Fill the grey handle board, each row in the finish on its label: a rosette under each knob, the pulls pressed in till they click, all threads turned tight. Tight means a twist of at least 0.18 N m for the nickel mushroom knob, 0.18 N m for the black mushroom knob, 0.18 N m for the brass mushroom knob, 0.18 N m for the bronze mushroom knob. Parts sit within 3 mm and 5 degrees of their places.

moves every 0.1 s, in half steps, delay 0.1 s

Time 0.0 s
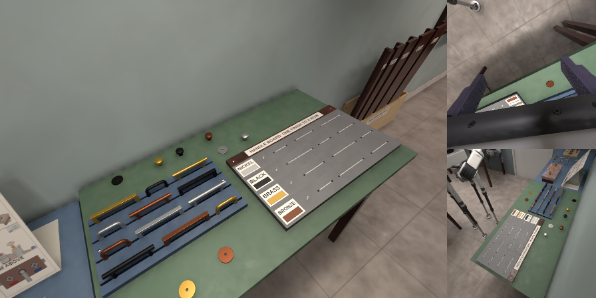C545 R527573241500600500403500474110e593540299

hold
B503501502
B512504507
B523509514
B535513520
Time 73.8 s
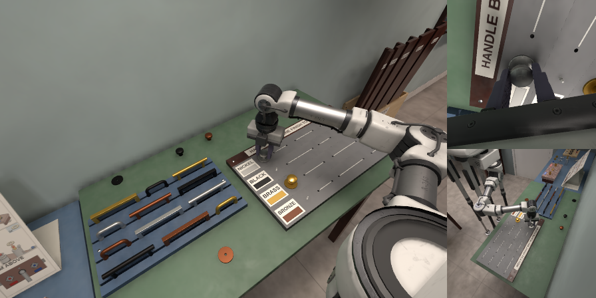C545 R525644382500600500583500444030e600592332

R501498498498612499500
R501498498498612499500
R501498498498612499500e498514499
R503498499498596499510
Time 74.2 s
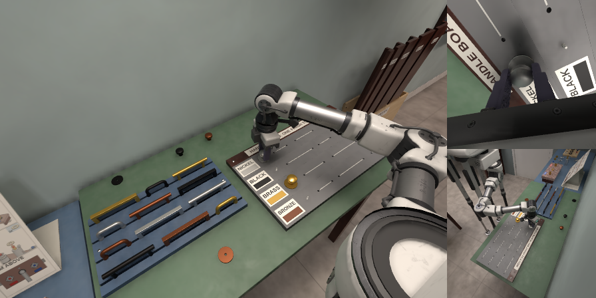C545 R525644382500600501514501401030e600594332

R501498498498518499506
R501498498498436499500
R501498498498396499500
R501498498500388500500
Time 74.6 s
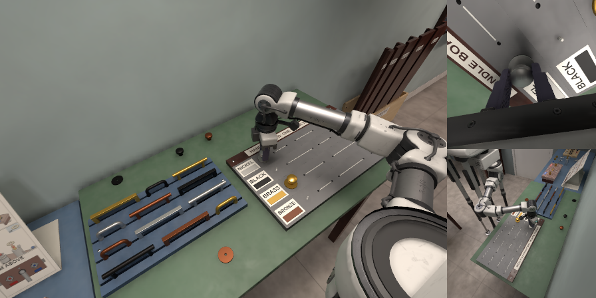C545 R525644381501600501517500401033e600595332

R500500500500386500500
R500502500500388500500e499492502
R500500500500388500500
R500500500500388500500
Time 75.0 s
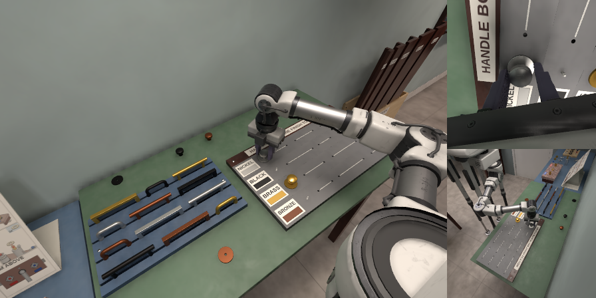C545 R525644381501600500585500447036e601592332

R500500500500388500500
R500500500500388500500
R500500500500390500500e500498500
R500500500500390500500
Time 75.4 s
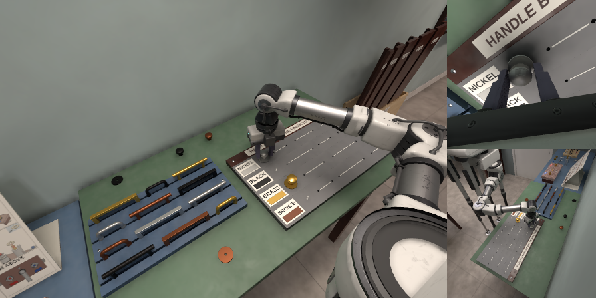C545 R525644381501600500596499528036e601590332

R498500499501388503500
R500500500501388503500
R500500500500388500500
R500500500500388500500
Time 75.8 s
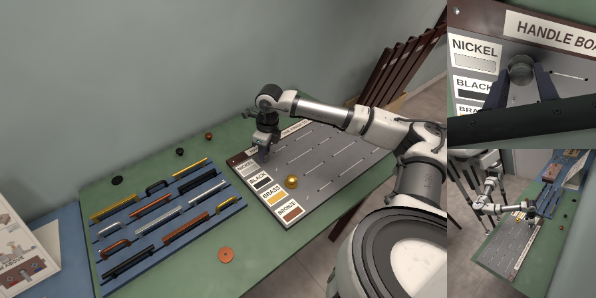C545 R525644381500600500544500590036e601589332

R500500500500390500500e500500500
R500500500502390501500
R499500502502388501500
R500500500500388500500
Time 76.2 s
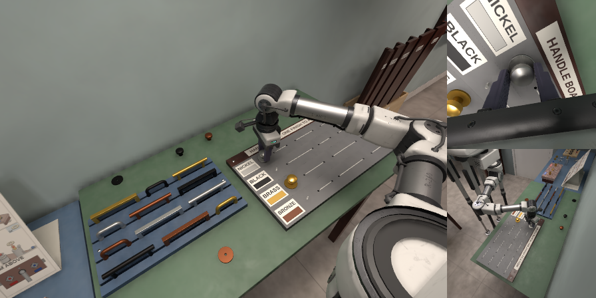C545 R525644381500600500463500593036e601588332

R500500500500388500500
R500500500500390500500
R500500500500390500500e500502500
R500500500502388501500
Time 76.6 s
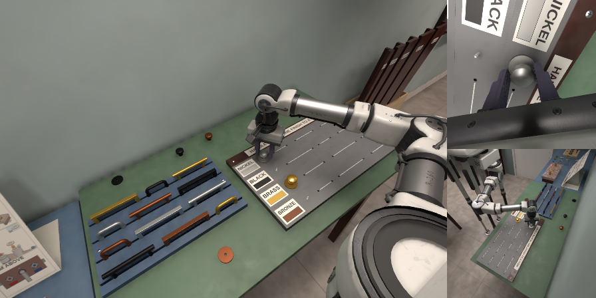C545 R525644381501600500407501536036e601586332

R500500500502388501500
R500500500500388500500
R500500500500388500500
R500500500500396500500
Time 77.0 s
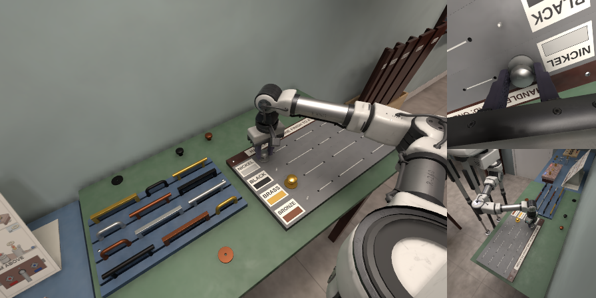C545 R525644381500600500411500454036e601585332

R500500500500436500500
R500500500500478500500
R500500500
R500500500500500500500
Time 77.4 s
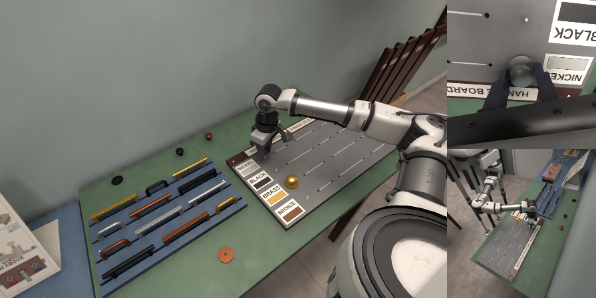C545 R525644381500600500435500424036e601584332

hold
R500500500500508500483
R500500500500546500500e500506500
R500500500500588500487
R500500500500608500500e497508501
